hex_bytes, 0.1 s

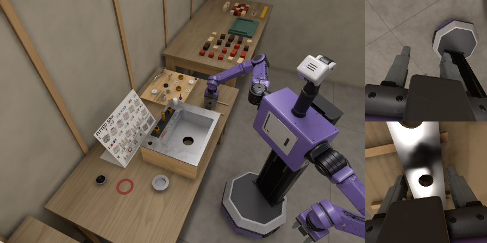R 212 1294 1305, 0 100 0, -92 0 40, 68. L 467 996 282, 0 100 0, -45 0 89, 51. Base. Camera 1323, 0 76 65, 100 0 0

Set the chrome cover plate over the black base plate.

80B7FB803800800800844800800800800800800752800800800
